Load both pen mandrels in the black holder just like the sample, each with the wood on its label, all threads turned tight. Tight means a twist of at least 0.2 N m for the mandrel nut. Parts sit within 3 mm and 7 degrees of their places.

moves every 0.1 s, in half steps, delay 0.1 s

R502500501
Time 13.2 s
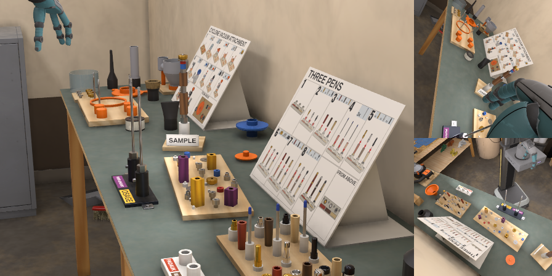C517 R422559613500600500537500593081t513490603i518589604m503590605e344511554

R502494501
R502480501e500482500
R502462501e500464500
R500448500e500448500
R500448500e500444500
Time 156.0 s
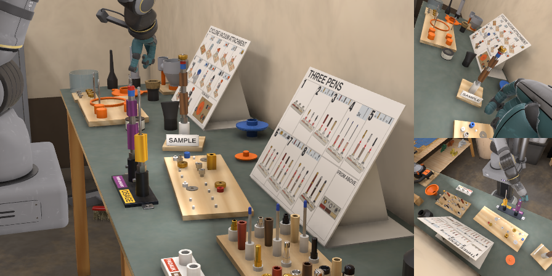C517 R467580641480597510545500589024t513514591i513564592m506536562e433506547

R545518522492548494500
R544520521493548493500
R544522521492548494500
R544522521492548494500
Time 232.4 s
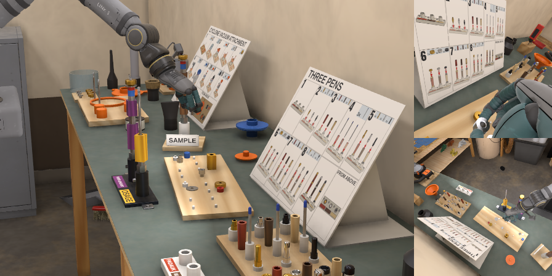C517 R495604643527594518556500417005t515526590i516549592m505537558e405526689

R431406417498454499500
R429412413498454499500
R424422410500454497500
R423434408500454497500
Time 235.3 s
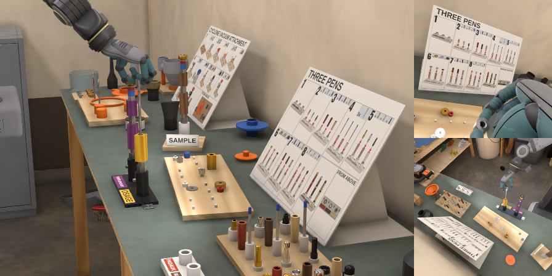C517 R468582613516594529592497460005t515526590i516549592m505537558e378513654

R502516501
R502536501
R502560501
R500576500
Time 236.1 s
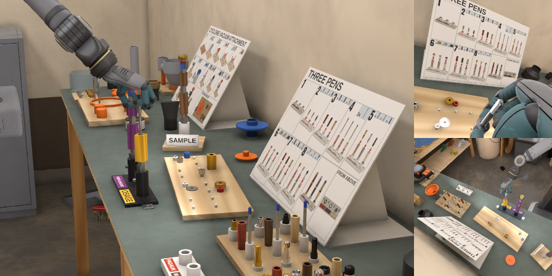C517 R468600613516594529592497460005t515526590i516549592m505537558e381519647

R500554503
R500536503
R499520502
hold
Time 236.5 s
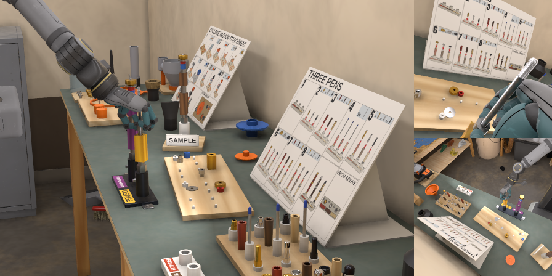C517 R468609613516594529592497460005t515526590i516549592m505537558e382522644

hold
R502500501
hold
hold
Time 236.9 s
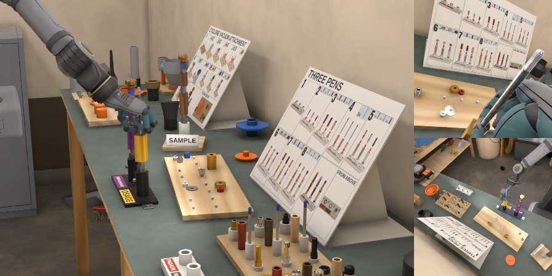C517 R468609613516594529592497460005t515526590i516549592m505537558e382522644

Rt500501500i500499500
Rt500501500i500499500
R500500500t500499500i500501500
Rt500498500i500502500
Rt500497500i500503500
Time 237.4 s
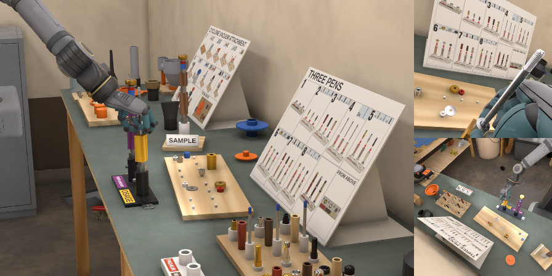C517 R468609613516594529592497460005t515525590i515550592m505537558e382522644

R502500501t500497500i500503500
Rt499494501i499508500m500500502
Rt500497500i499507499m500500503
Rt500498500m500500504
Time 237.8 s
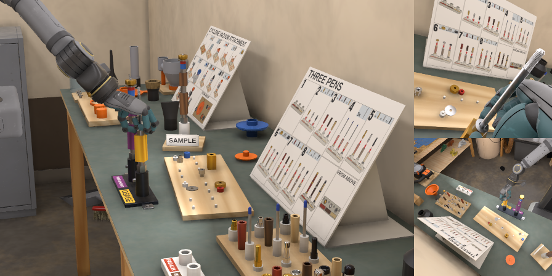C517 R468610613516594529592497460012t514521591i515554592m505537558e382523643

hold
hold
R500498500
R500484500
R500460500
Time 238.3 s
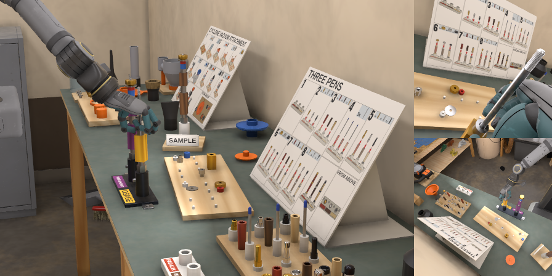C517 R468609613516594529592497460016t514519591i514559591m505537562e382522644

R502430501
R502402501
R500382500
R500370503
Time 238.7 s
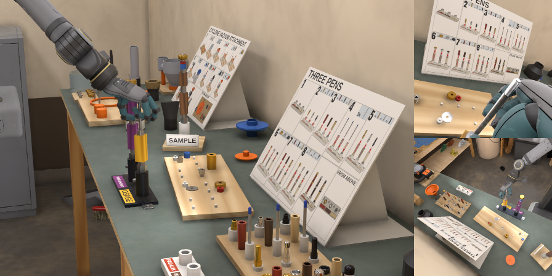C517 R468598613516594529592497460016t514519591i514559591m505537562e380517650

R504378518500504500500
R512398543500514500500
R521434571502526501500
R527474593502536501500
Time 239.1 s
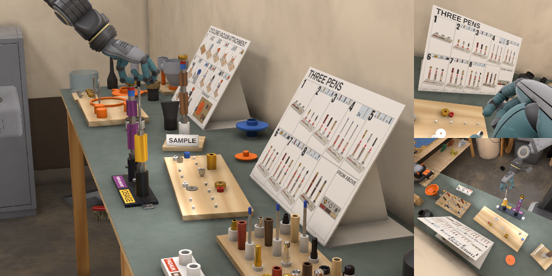C517 R469579616517594528590497456016t514519591i514559591m505537562e377510660

R530508600500544503500
R530532600500546503500
R529546597502548501500
R529556594501546498500
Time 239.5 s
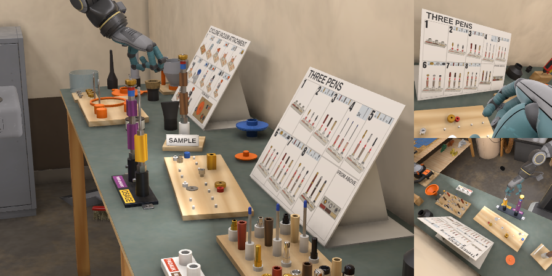C517 R473579630521595525579498438016t514519591i514559591m505537562e377507669

R527562593501546498500
R527564593500546500500
R528564591500548500500
R528562588500548500500
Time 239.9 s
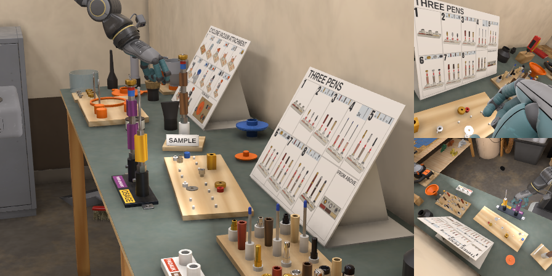C517 R478590647527594518557500418016t514519591i514559591m505537562e386510688

R528564586500548500500
R526568585500548500500
R524578576500548500500
R520588565500548500500
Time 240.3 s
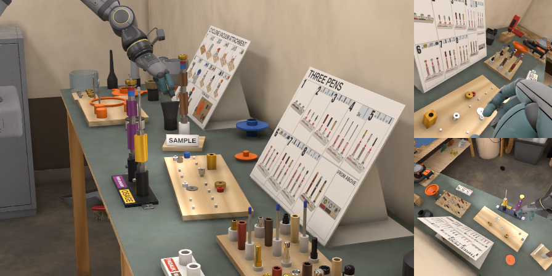C517 R481600659531594512536500407016t514519591i514559591m505537562e392518704

R514598546500546500500
R508606530500544500500
R504608515500534500500
R503604507500520500500
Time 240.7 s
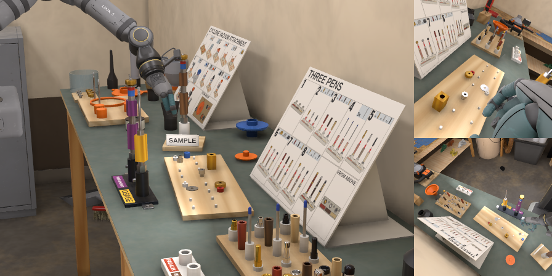C517 R484615668533594503510500400016t514519591i514559591m505537562e400534717

R499590502
R498572499
R498548499
R501526498
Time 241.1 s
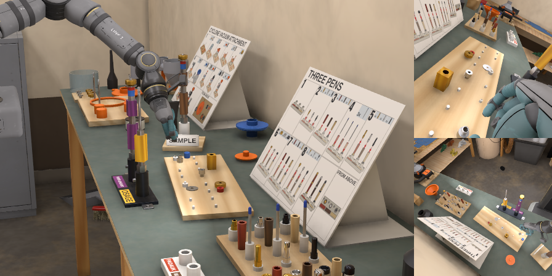C517 R484631669533595500501500400016t514519591i514559591m505537562e404546719

hold
hold
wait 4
R498498499
hold
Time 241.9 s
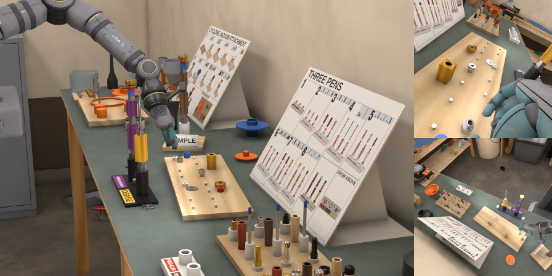C517 R485634669533594500501500400016t514519591i514559591m505537562e405548719

hold
hold
R511510488
R517522480
R519536477502502501500
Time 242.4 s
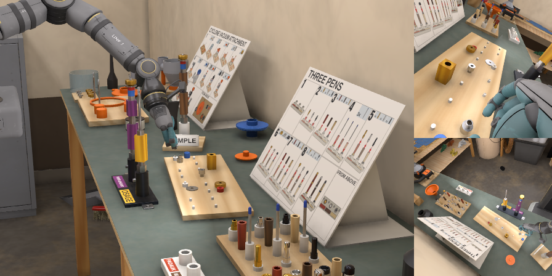C517 R485634669533594500501500400016t514519591i514559591m505537562e405548719

R514542483
R509538491
R503530495
R500518497
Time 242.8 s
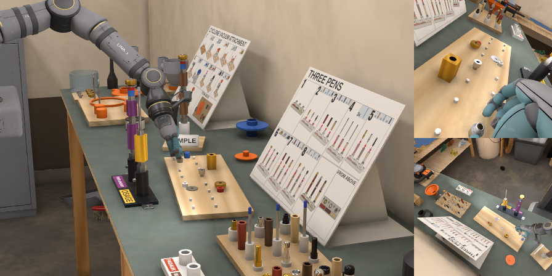C517 R487641666532595500500500400016t514519591i514559591m505537562e409553716

hold
R500502500
Rt500503500i500498500
Rt500505500i500495500
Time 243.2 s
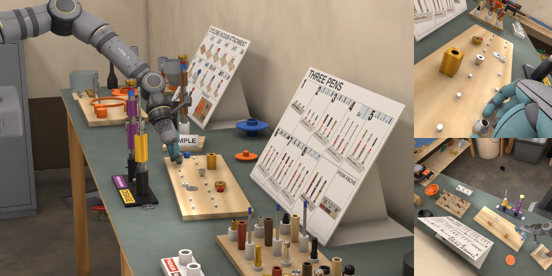C517 R487643666532595500500500400016t515519591i514559591m505537562e409555716

hold
Ri500495501
Rt500502500i501495501
Rt500502500i501495500
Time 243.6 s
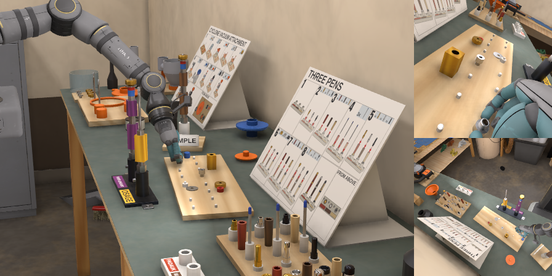C517 R487643666532595500500500400009t515524591i515554592m505537562e409555716

Rt500502500i501494500
Rt500503500i501494500
Rt500499499i500499499
Rt500501498i500499498m500500499
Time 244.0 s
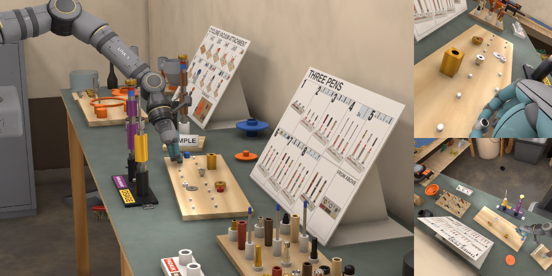C517 R487643666532595500500500400005t515525591i516549593m505537562e409555716

Rm500500497
Rt500504499i500497499
Rt500503500m500500497
hold
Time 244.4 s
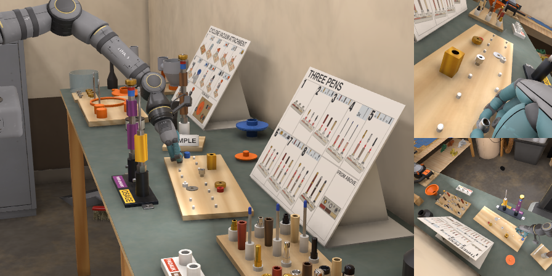C517 R487643666532595500500500400005t515525590i515549592m506537559e409555716

hold
Rm500500499
hold
R500486497
R500460497
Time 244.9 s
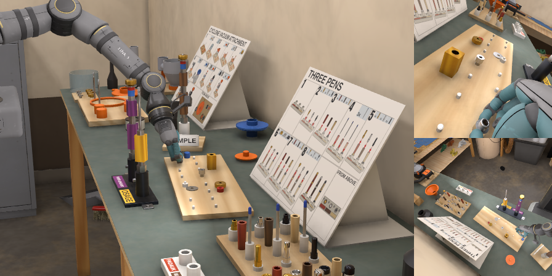C517 R487643666532595500500500400005t515525591i515549592m506537557e409555716

R497430490498492499500
R492402477498480499500
R487386464498468499500
R481378450500460500500
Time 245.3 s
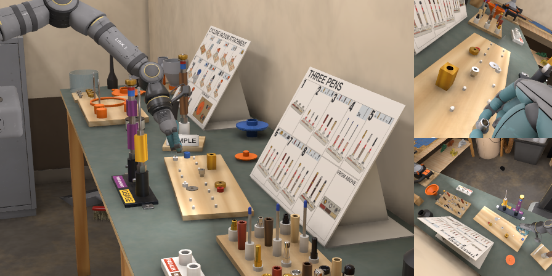C517 R487634664533594501504500400005t515525591i515549592m506537557e407548716

R479378446500456500500
R480378442500454500500
R479378443498452499500
R478378441498452499500
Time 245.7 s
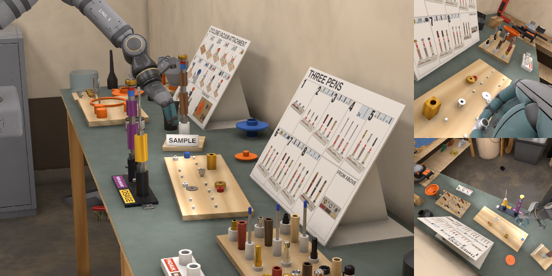C517 R484614656532594509528500404005t515525591i515549592m506537557e401527707

R478380438500452500500
R475384431500452500500
R470392418498452499500
R465406404498452499500
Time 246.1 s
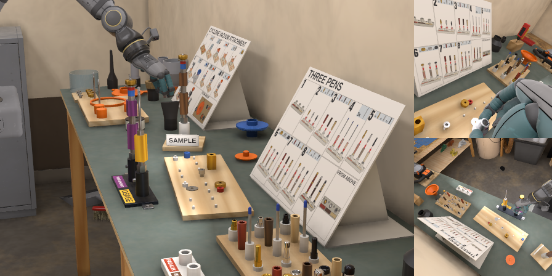C517 R480594647528594517553499415005t515525591i515549592m506537557e389511687

R461428392498452499500e443486401
R460450383498452499500e460502408
R461470386500454497500
R461484392500458497500
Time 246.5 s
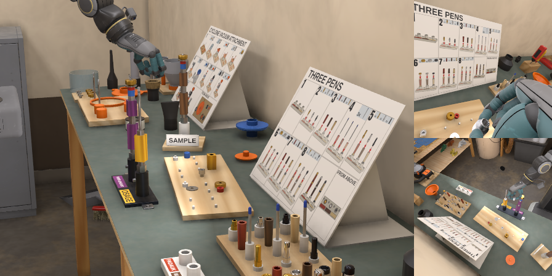C517 R474581630523595522573498432005t515525591i515549592m506537557e379507669

R465494407501464498500
R473498427500472500500
R483500451500480500500
R491502474
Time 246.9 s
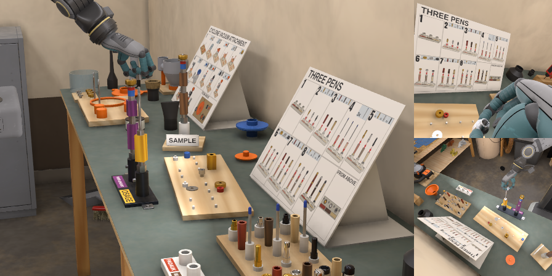C517 R468579614518595527586497450005t515525591i515549592m506537557e377511657

hold
R500500497
hold
hold
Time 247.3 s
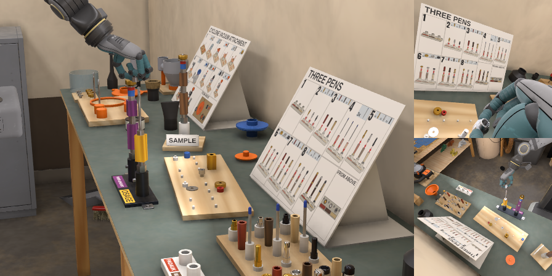C517 R466579610517595528589497454005t515525591i515549592m506537557e377512655

R505506506
R508510513
R510512514
R508510513
R505508506
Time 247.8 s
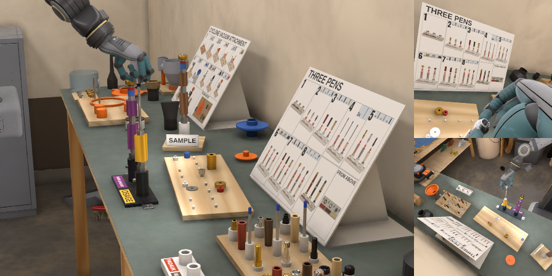C517 R467581612517595528589497454005t515525591i515549592m506537557e377512655

R504510505
R502512501
R502514501
hold
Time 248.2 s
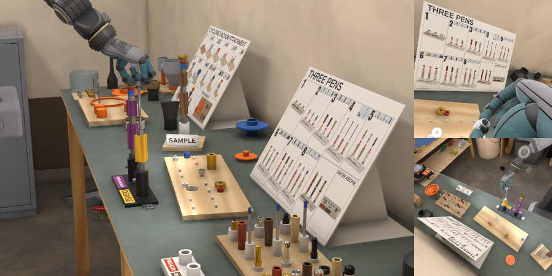C517 R468582613517595528589497454005t515525591i515549592m506537557e377512655

hold
hold
hold
hold
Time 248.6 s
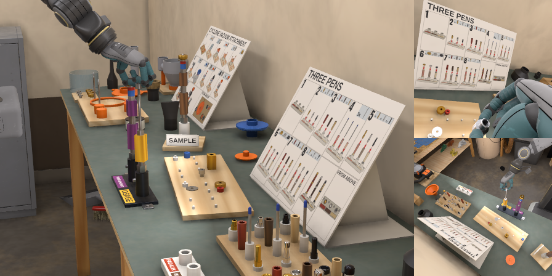C517 R468584612517595528589497454005t515525591i515549592m506537557e378513654

hold
R500500503
hold
hold
R502500501
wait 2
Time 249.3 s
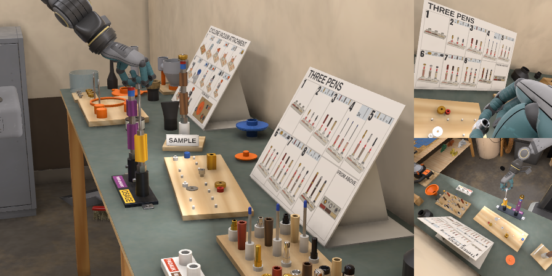C517 R468584613517595528589497454005t515525591i515549592m506537557e378513654

R500520500
R500542500
R500572500
R502588501
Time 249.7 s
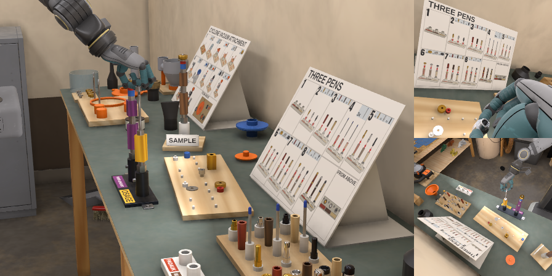C517 R468586613517595528589497454005t515525591i515549592m506537557e378513653

R502592501
R502582501
R502564501
R500548500
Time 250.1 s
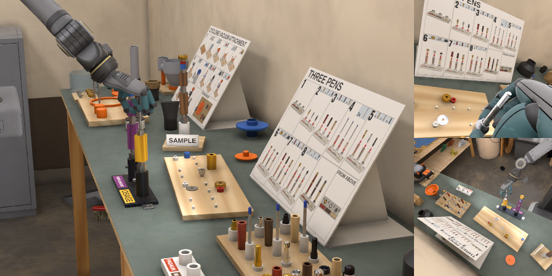C517 R468601613517595528589497454005t515525591i515549592m506537557e380518648

R502528501
hold
hold
hold
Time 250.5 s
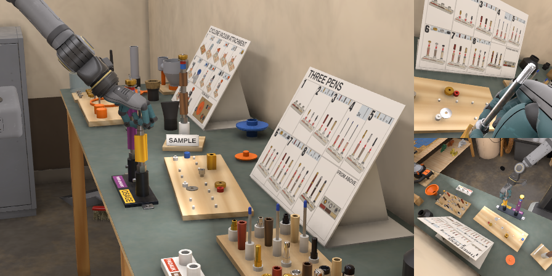C517 R468607613517595528589497454005t515525591i515549592m506537557e381521645

Rt500502499
Rt500501500i500499500
Rt500499500i500501500
Rt500498500i500502500
Rt500498500i500502500
Rt500497500i500503500
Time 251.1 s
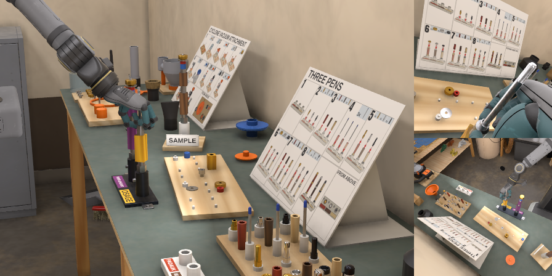C517 R468607613517595528589497454007t515524591i515550592m506537557e381521645

R500500500t499495500i499507499m500500501
Rt499491501i499511500m500500503
Rt499494500i499509499m500500504
Rt499498500
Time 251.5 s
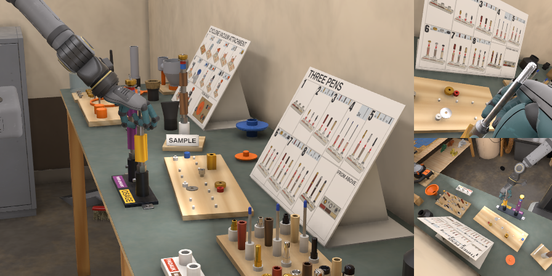C517 R468607613517595528589497454018t514517591i514559592m506537559e381521645

Rt500501499m500500502
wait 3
R502494501
R502472501
R502444501
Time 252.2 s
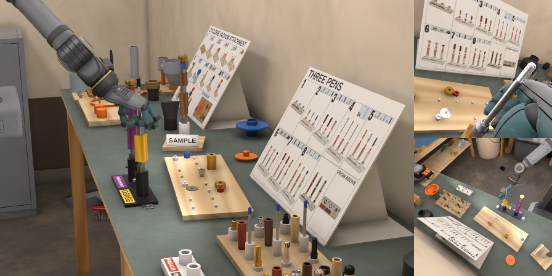C517 R468607613517594528589497454020t514517590i514562591m506537562e381521645

R500410500
R500388503
R504372505
R511374515500502500500
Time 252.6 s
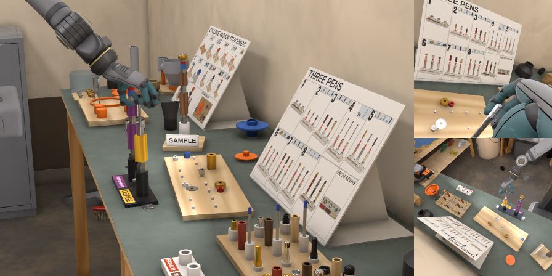C517 R468592613517595528589497454020t514517590i514562591m506537562e379516650

R533402540500514500500
R555444568502528501500
R569498586503540500500
R572542588503546500500
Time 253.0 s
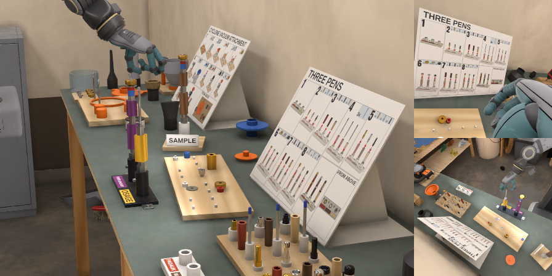C517 R475578622520594526582498443020t514517590i514562591m506537562e380510662

R565576581501548498500
R558596573501548498500
R553608567501548498500
R549610562501548498500
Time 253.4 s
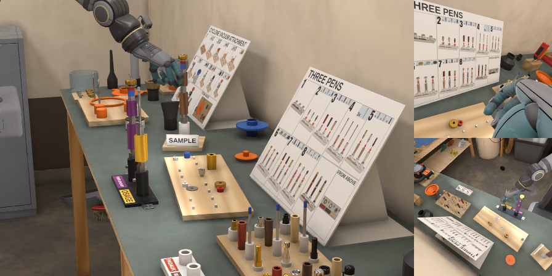C517 R484589633526594522566499425020t514517590i514562591m506537562e388512670

R548612561500550500500
R547610558500550500500
R549610559500548500500
R547608558498548499500
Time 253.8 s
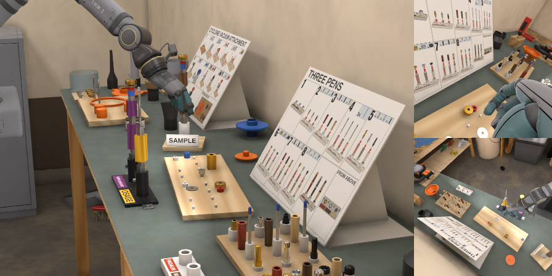C517 R492608643531594515543500410020t514517590i514562591m506537562e403523688

R542604554498544499500
R537592548500540497500
R529574538501530498500
R521558529501524498500
